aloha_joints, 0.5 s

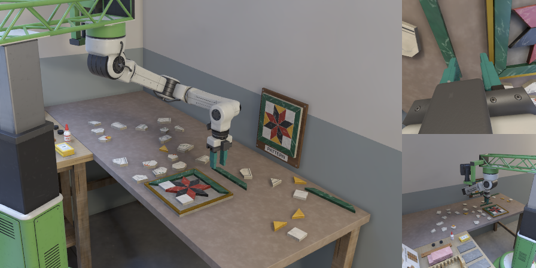R joints 2 63 94 98 -63 -90 12, 564 -367 71, 0 0 -100, -92 40 0, 40. Torso joints 500. Base. Camera -898 -1068 897, 81 44 -40, 49 -87 5
[0.042, 1.105, 1.642, 1.708, -1.100, -1.574, 0.214, 0.43, 0.500, 0.000, 0.000, 0.000]

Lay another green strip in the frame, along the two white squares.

[0.023, 1.098, 1.663, 1.599, -1.091, -1.506, 0.320, 0.43, 0.501, 0.000, 0.000, 0.000]
